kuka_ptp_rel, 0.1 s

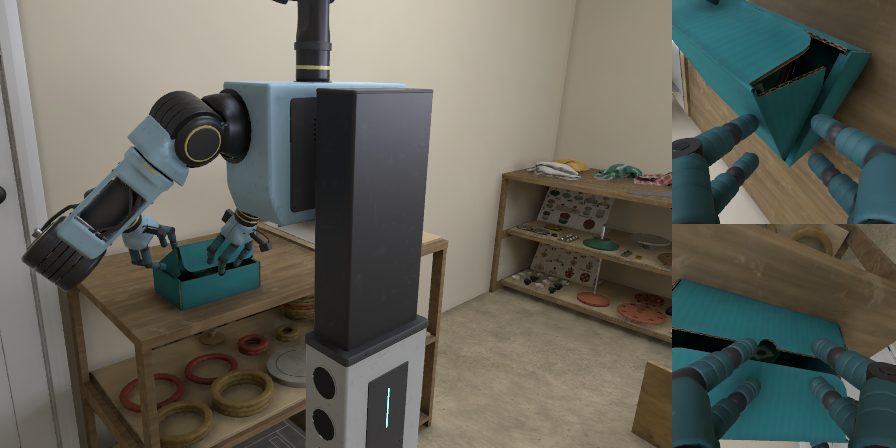R joints 36 26 -78 122 14 -88 -27, 372 6 116, 47 17 -87, -34 94 0, 41, tips 19 -29 131, 19 29 131, -19 29 131, -19 -28 130. L joints 21 42 -35 104 70 -63 -39, 479 115 127, 22 -61 -76, -27 71 -65, 40, tips 19 29 131, 19 -28 131, -19 -29 131, -19 29 131. Torso joints 767. Base. Camera -670 616 565, 70 -66 -28, -68 -73 2

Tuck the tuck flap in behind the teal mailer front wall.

R: PTP_REL {A1 0.10, A2 -0.08, A3 0.14, A4 -0.83, A5 0.17, A6 0.67, A7 -0.30}
R: GRIP(40.8)
L: PTP_REL {A1 -0.63, A2 0.18, A3 0.16, A4 0.20, A5 0.02, A6 0.74, A7 -0.42}
L: GRIP(40.6)
